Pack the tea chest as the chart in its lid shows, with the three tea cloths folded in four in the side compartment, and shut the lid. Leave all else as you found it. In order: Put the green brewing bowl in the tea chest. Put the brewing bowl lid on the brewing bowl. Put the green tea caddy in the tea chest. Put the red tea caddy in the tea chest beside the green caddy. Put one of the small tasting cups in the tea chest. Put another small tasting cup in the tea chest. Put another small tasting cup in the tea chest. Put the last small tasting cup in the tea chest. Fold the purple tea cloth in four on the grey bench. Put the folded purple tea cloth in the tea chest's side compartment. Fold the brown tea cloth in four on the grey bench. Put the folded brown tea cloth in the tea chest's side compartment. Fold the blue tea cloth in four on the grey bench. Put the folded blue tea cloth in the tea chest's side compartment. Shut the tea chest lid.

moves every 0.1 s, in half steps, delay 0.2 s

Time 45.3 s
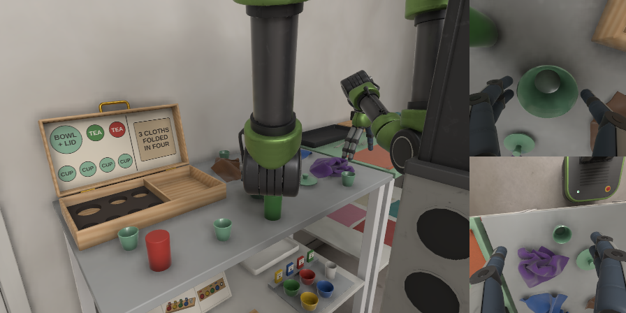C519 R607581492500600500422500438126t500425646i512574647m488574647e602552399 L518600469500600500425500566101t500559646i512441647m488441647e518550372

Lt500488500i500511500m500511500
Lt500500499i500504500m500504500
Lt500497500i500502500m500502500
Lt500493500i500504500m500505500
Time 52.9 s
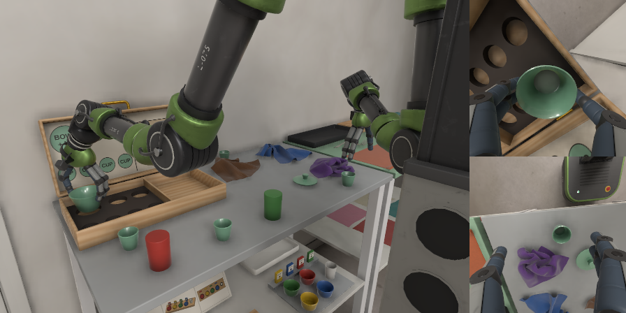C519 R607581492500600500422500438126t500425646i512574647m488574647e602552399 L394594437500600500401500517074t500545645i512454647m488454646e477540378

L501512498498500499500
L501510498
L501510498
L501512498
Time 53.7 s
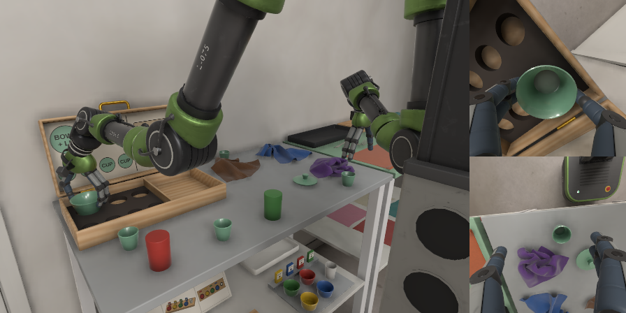C519 R607581492500600500422500438126t500425646i512574647m488574647e602552399 L394598437500600500401500517074t500545645i512454647m488454646e477540378

hold
hold
hold
hold
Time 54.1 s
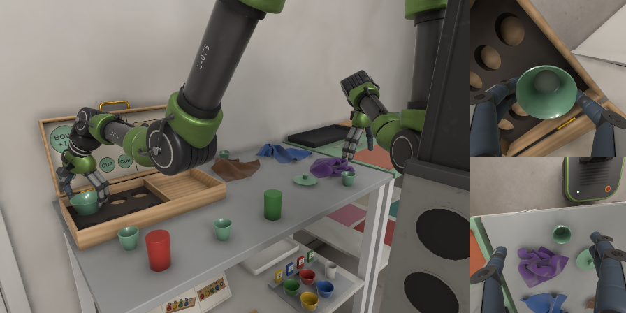C519 R607581492500600500422500438126t500425646i512574647m488574647e602552399 L394598437500600499401501517074t500545645i512454647m488454646e477540378

hold
Lt500492500i500507500m500508501
L502498497t500496500i500503500m500503500
Lt500501500i500499500m500499500
Lt500502500i500498500m500498500
Lt500503500i500497500m500497500
Lt500504500i500496500m500496500
Lt500511500i500491500m500491500
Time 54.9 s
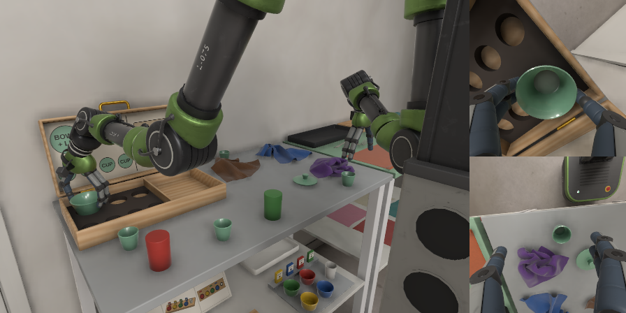C519 R607581492500600500422500438126t500425646i512574647m488574647e602552399 L394598437500600500401500517077t500547645i512453647m488452646e477540378

Li500493500m500493500
Lt500507500
Lt500502500
hold
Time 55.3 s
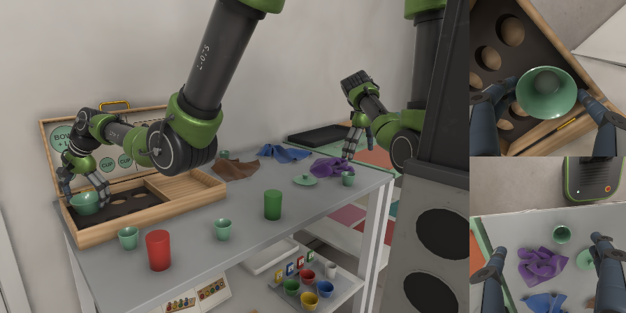C519 R607581492500600500422500438126t500425646i512574647m488574647e602552399 L394598437500600500401500517093t500555645i512446647m488445647e477540378

hold
L503474499
L502452501502500501500
L502432501
L502432501
L503448499
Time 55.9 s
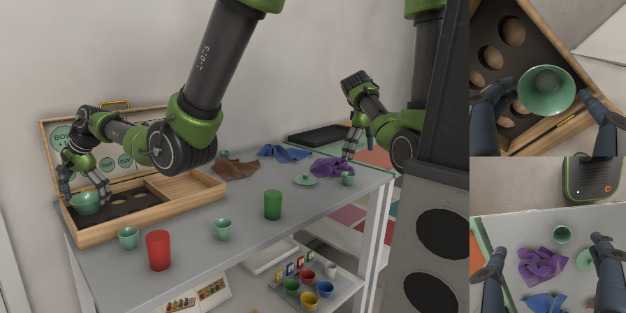C519 R607581492500600500422500438126t500425646i512574647m488574647e602552399 L394594437500600500401500517096t500557645i512445647m488444647e477540378

L501470498
hold
hold
hold
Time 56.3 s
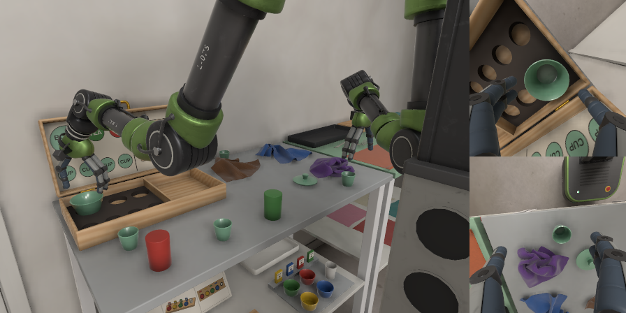C519 R607581492500600500422500438126t500425646i512574647m488574647e602552399 L394587437500600500401500517096t500557645i512445647m488444647e477540378

hold
L535484501500504500500t500491500i500508500m500508500
L571472505500510500500t500487500i500511500m500512500
L601466510500514500500t500487500i500511500m500512500
L612468515500514500500t500488500i500511500m500512500
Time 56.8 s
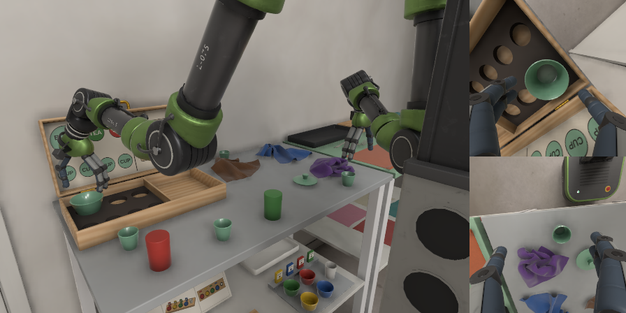C519 R607581492500600500422500438126t500425646i512574647m488574647e602552399 L394586437500600500402500517094t500556645i512445647m488445647e477540378

L615476522498516499500t500488500i500512500m500512500
L616484527498518499500t500498500i500502500m500502500
L615490532498518499500t500496500i500503500m500503500
L613496535501518498500t500497500i500503500m500503500
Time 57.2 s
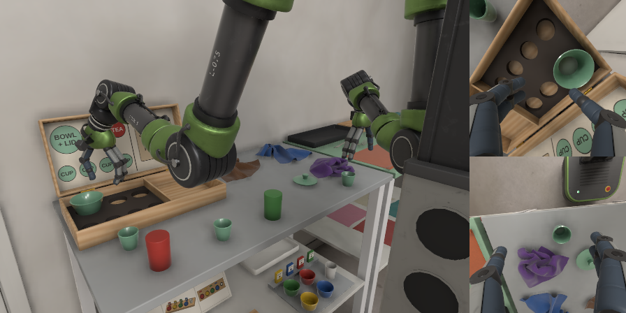C519 R607581492500600500422500438126t500425646i512574647m488574647e602552399 L411581440499600500403499525064t500540645i512459647m488460647e487545375

L613498535501518498500t500497500i500503500m500503500
L613498535501520498500t500494499i500505499m500505499
L615498536500520500500t500499500i500501500m500501500
L615500536500518500500t500495500i500504500m500504500
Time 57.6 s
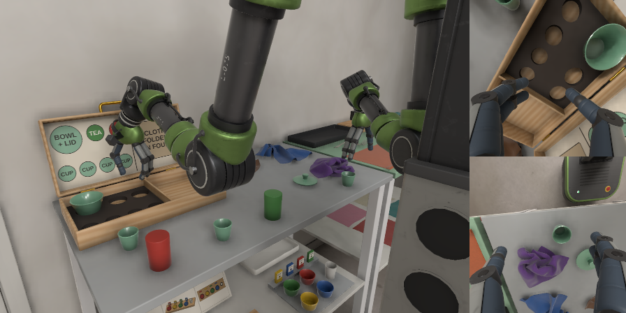C519 R607581492500600500422500438126t500425646i512574647m488574647e602552399 L431580446500600500407500536055t500536645i512463647m488464647e497549372

L614500538501518498500t500500501i500502500m500502500
L612500537499518497500t500497500i500503500m500503500
L612498537499518497500t500502500i500501500m500501500
L612498537501518498500t500501500
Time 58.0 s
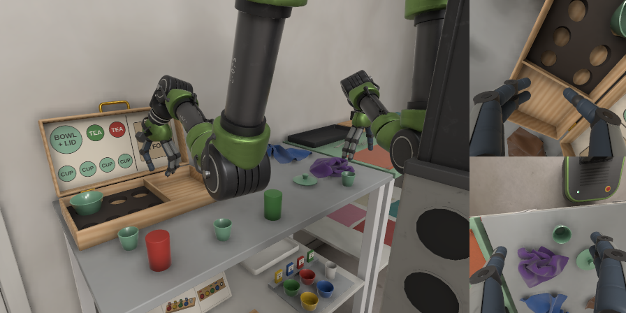C519 R607581492500600500422500438126t500425646i512574647m488574647e602552399 L447580451499600500410499544049t500533645i512466647m488466647e502550370

L612498537500520500500
L613500535500520500500
L615500536501518498500
L615500536501518498500
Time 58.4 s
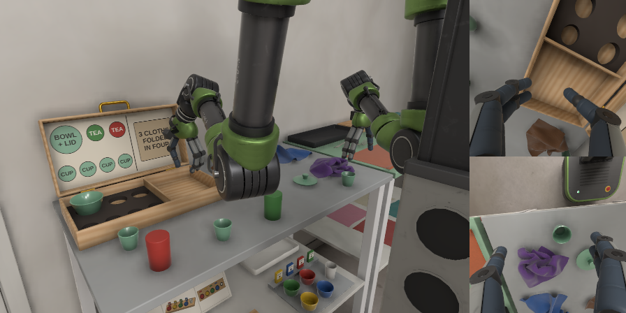C519 R607581492500600500422500438126t500425646i512574647m488574647e602552399 L467580459499600500416500554049t500534645i512467647m488467646e507550370

L612498537501518498500
L612498537500520500500
L612498537501518498500
L614500538501518498500
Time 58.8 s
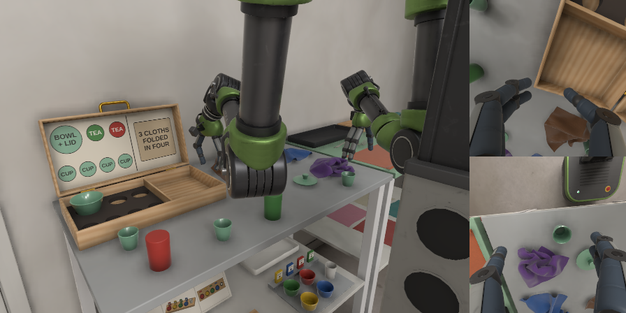C519 R607581492500600500422500438126t500425646i512574647m488574647e602552399 L483580464499600500421500562049t500534645i512467647m488467646e510550372

L612502537501518498500
L612506537500520500500
L611510538500520500500
L610514540501520498500
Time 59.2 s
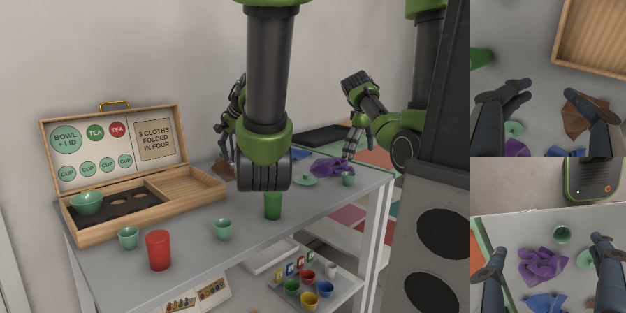C519 R607581492500600500422500438126t500425646i512574647m488574647e602552399 L504580471499600500429500570049t500534645i512467647m488467646e515549376

L609518542501520498500
L609520542501520498500
L607522541501520498500
L607522541501520498500
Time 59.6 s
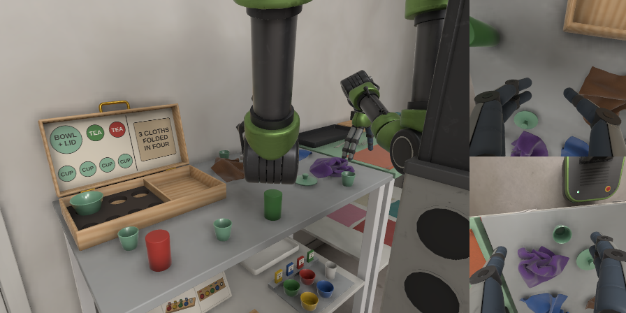C519 R607581492500600500422500438126t500425646i512574647m488574647e602552399 L519582477499600500436500577049t500534645i512467647m488467646e519547380

L607524541501520498500
L608524543501520498500
L606524542500520500500
L606522542500520500500
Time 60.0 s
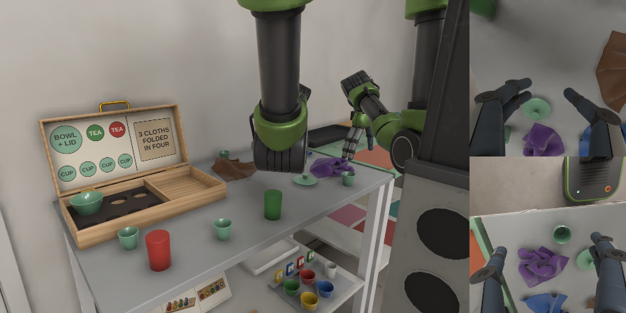C519 R607581492500600500422500438126t500425646i512574647m488574647e602552399 L539587485500600500446500584049t500534645i512467647m488467646e526543389

L607522541501520498500
L601520539501520498500
L575514527
hold
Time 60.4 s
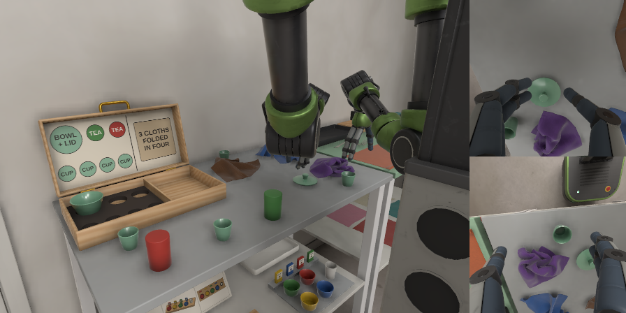C519 R607581492500600500422500438126t500425646i512574647m488574647e602552399 L554590492499600499455500589049t500534645i512467647m488467646e532538395

hold
hold
hold
hold
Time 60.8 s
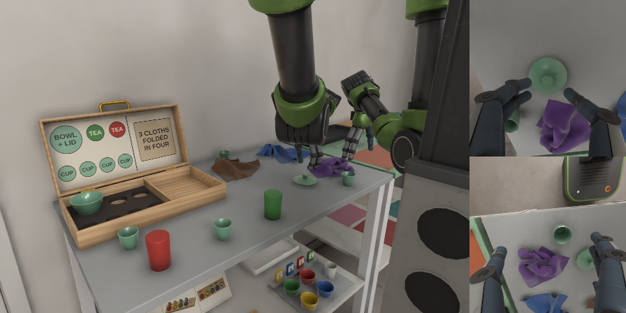C519 R607581492500600500422499438126t500425646i512574647m488574647e602552399 L563593495500600499460500592049t500534645i512467647m488467646e536534400

L498516499
L497532501
L497546501501502498500
L497548501
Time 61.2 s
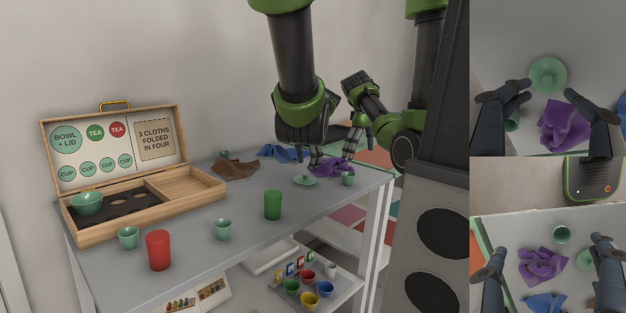C519 R607581492500600500422500438126t500425646i512574647m488574647e602552399 L563593495500600500460500592049t500534645i512467647m488467646e536534400

L496536500
L497520498502500501500
hold
hold
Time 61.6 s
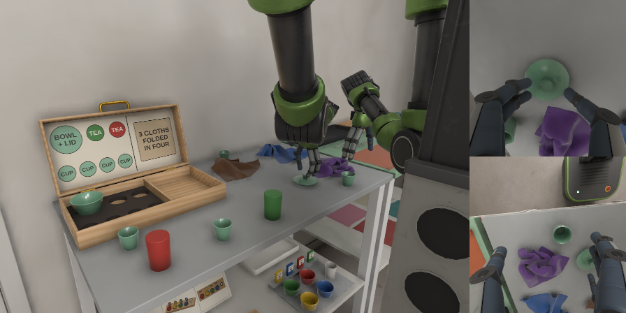C519 R607581492500600500422500438126t500425646i512574647m488574647e602552399 L563600496501600500461500592049t500534645i512467647m488467646e536534400

hold
hold
L501500498
L501504498
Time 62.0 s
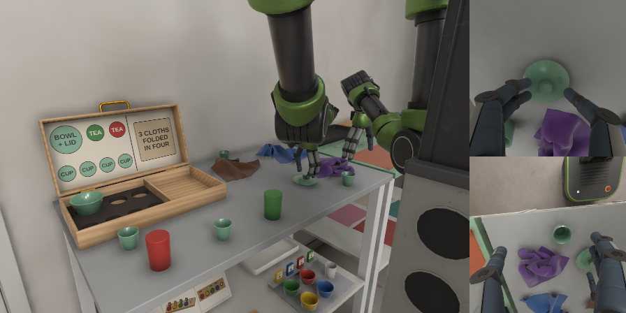C519 R607581492500600500422500438126t500425646i512574647m488574647e602552399 L562601496500600500461500592049t500534645i512467647m488467646e536534400

L501508498
L499510497
L499510497
L499512497
L499510497
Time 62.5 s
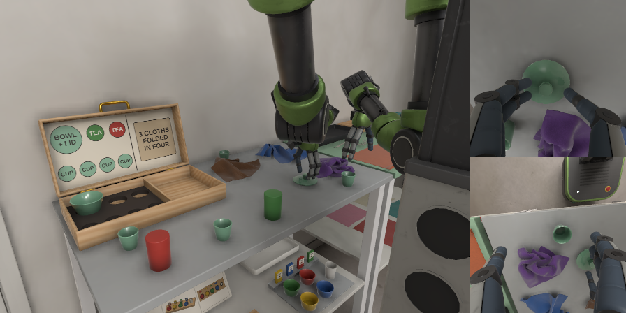C519 R607581492500600500422500438126t500425646i512574647m488574647e602552399 L563603496500600500461500592049t500534645i512467647m488467646e536533401

hold
hold
hold
hold
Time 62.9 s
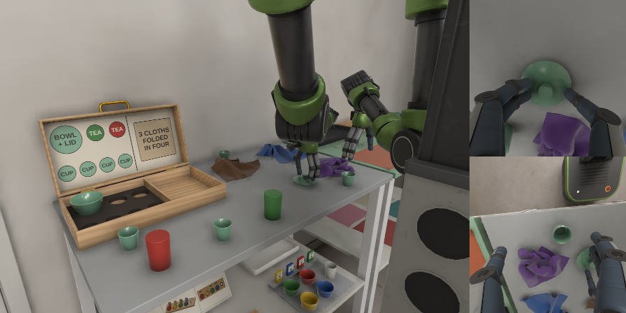C519 R607581492500600500422500438126t500425646i512574647m488574647e602552399 L563604496500600500461500592049t500534645i512467647m488467646e536533401

Lt500492500i500508500m500508500
Lt500488500i500512500m500512500
Lt500488500i500512500m500512500
Lt500488500i500512500m500512500
Lt500488500i500512500m500512500
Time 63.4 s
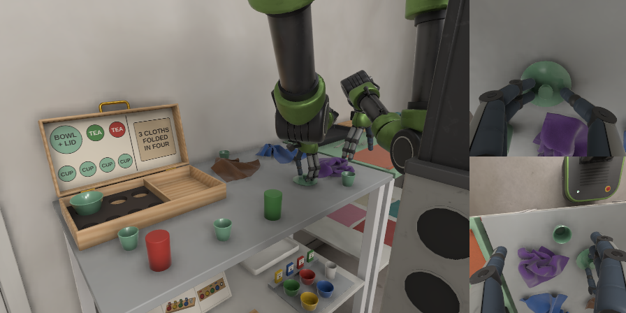C519 R607581492500600500422500438126t500425646i512574647m488574647e602552399 L563605496500600500461500592034t500526646i512475647m488475647e536533401

Lt500497499i500503499m500502499
Lt500494498i500506499m500505499
Lt500492496i500507497m500506497
Li500507498m500507498
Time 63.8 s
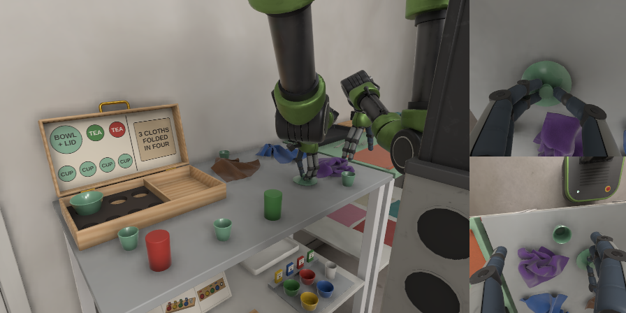C519 R607581492500600500422500438126t500425646i512574647m488574647e602552399 L563604496500600500461500592016t500517646i512483647m488484646e536533401

Li500507498
Lt500493498
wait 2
L498460496
L493422496
L485392493500498500500
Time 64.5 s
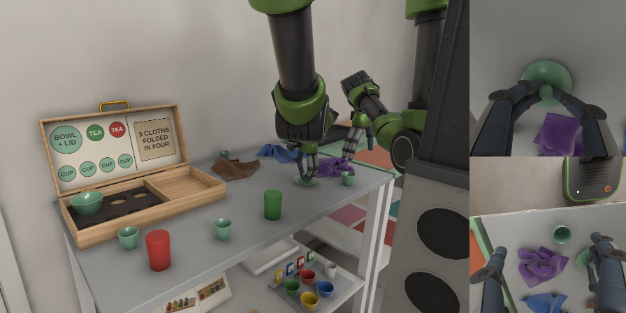C519 R607581492500600500422500438126t500425646i512574647m488574647e602552399 L563604496500600500461500592013t500515645i512484646m488485646e536533401

L474386488
L450406477498492499500
L424430467498486499500
L402458460498482499500
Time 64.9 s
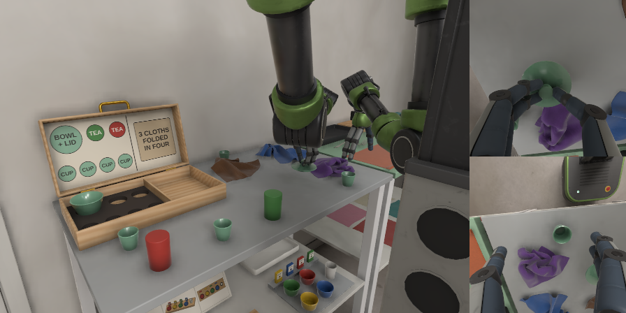C519 R607581492500600500422499438126t500425646i512574647m488574647e602552399 L560589495500600501460499592013t500515645i512484646m488485646e535535399

L391478456500482500500
L387488453499482502500
L387492453499482502500
L386494455499480502500
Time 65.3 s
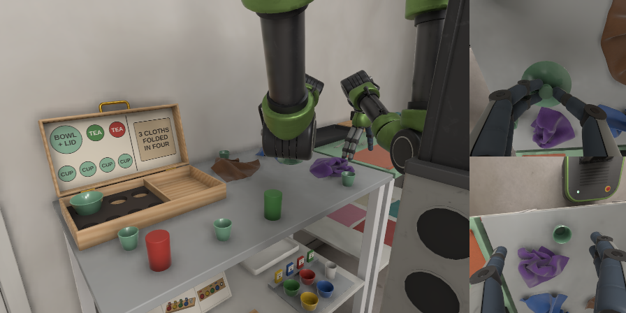C519 R607581492500600500422499438126t500425646i512574647m488574647e602552399 L545582489501600500452500588013t500515645i512484646m488485646e529540393

L386494455500480500500
L385494454500480500500
L386494452500482500500
L386494452499482502500
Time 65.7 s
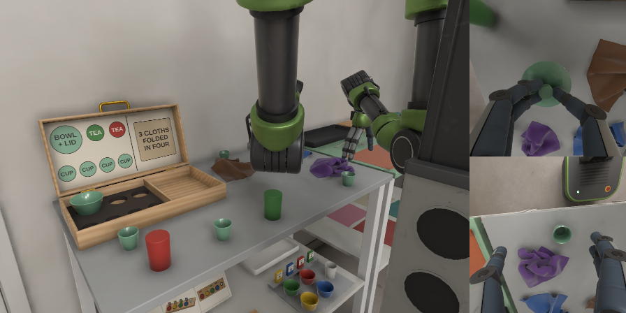C519 R607581492500600500422499438126t500425646i512574647m488574647e602552399 L527581483501600500443500582013t500515645i512484646m488485646e522545386

L386494455499482502500
L386494455499480502500
L386496455500480500500
L386494452500480500500
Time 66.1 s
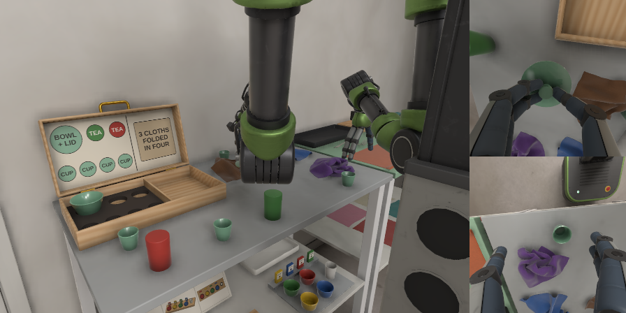C519 R607581492500600500422499438126t500425646i512574647m488574647e602552399 L508580476501600500435500576013t500515645i512484646m488485646e516548380

L386494452499480502500
L386494452499482502500
L386496455499482502500
L386496455502482501500
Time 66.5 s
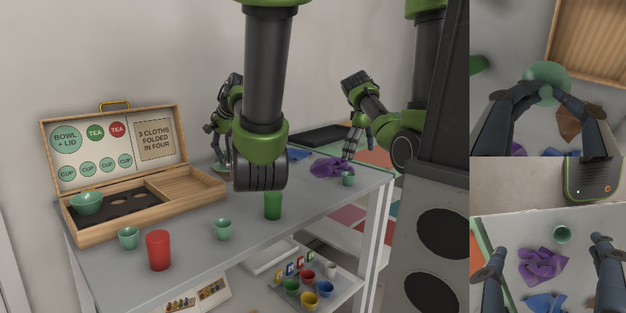C519 R607581492500600500422500438126t500425646i512574647m488574647e602552399 L487580468501600500426501567013t500515645i512484646m488485646e510549374

L385498457502480501500
L385500457502480501500
L384502458499480502500
L384504458499480502500
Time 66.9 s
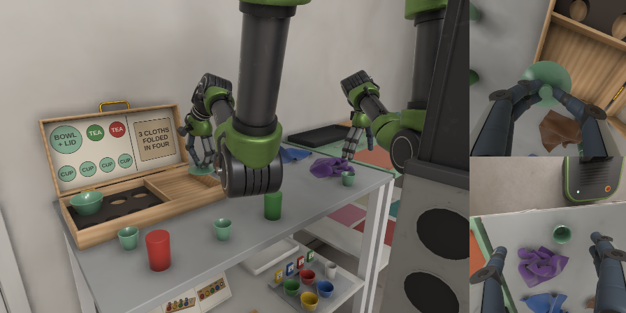C519 R607581492500600500422500438126t500425646i512574647m488574647e602552399 L471580462501600500420500560013t500515645i512484646m488485646e507550372

L385504461499480502500
L385504461499480502500
L385504461500480500500
L385506461500478500500
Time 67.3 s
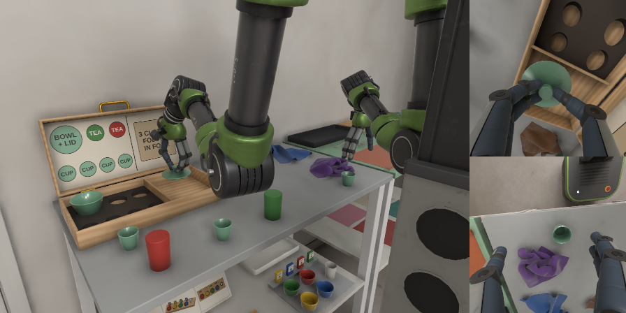C519 R607581492500600500422500438126t500425646i512574647m488574647e602552399 L453580456501600500414501551013t500515645i512484646m488485646e503550371

L385506461501480503500
L385506461501480503500
L385506461501480503500
L385504461500478500500
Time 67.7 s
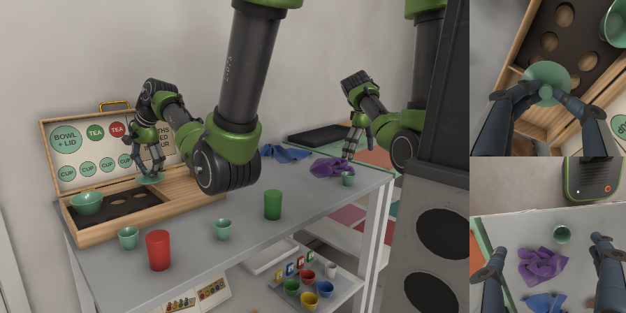C519 R607581492500600500422500438126t500425646i512574647m488574647e602552399 L434582450501600500409501540013t500515645i512484646m488485646e497548373

L385504461500478500500
L385504461500480500500
L385504461501480503500
L385504461501480503500
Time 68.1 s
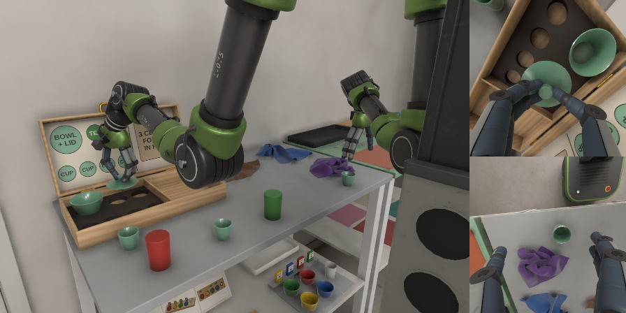C519 R607581492500600500422500438126t500425646i512574647m488574647e602552399 L413583443501600500404501528013t500515645i512484646m488485646e487545376

L392504461501480503500
L421502471
L456500483499492502500
hold
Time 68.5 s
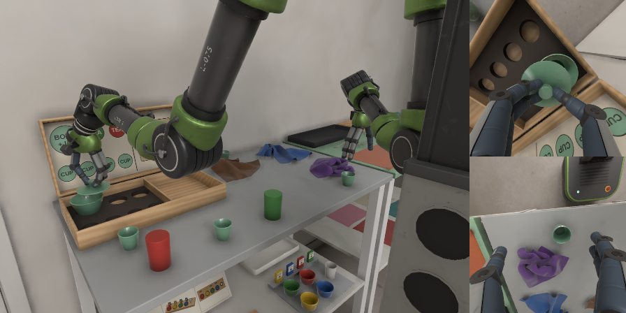C519 R607581492500600500422500438126t500425646i512574647m488574647e602552399 L397584438501600500402501519013t500515645i512484646m488485646e479541378

hold
Lt500494498m500507498
hold
hold
